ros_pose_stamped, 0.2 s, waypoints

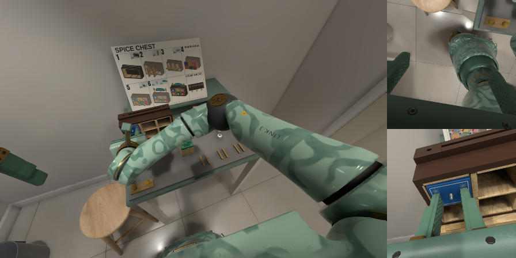R 543 124 948, 94 8 -34, 9 -100 0, 26. L 307 275 1125, 0 0 -100, 0 -100 0, 110. Base. Head -16 48. Camera 152 -21 1346, 64 -18 -74, -27 -96 0
right_pose: {position: {x: 0.5426, y: 0.1244, z: 0.9484}, orientation: {x: -0.818, y: -0.035, z: -0.573, w: 0.026}}
right_gripper: {position: 0.0260}
left_pose: {position: {x: 0.3072, y: 0.2748, z: 1.1252}, orientation: {x: 1.000, y: 0.002, z: 0.000, w: 0.001}}
left_gripper: {position: 0.1100}
base: {forward: 0.0000, left: 0.0000, turn_left: 0.000}
head: {pan: -0.274, tilt: 0.840}

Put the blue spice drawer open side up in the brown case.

right_pose: {position: {x: 0.5456, y: 0.1250, z: 0.9494}, orientation: {x: -0.818, y: -0.036, z: -0.573, w: 0.027}}
left_pose: {position: {x: 0.3070, y: 0.2747, z: 1.1253}, orientation: {x: 1.000, y: 0.002, z: 0.000, w: 0.001}}
base: {forward: 0.0000, left: 0.0001, turn_left: 0.000}
head: {pan: -0.271, tilt: 0.840}
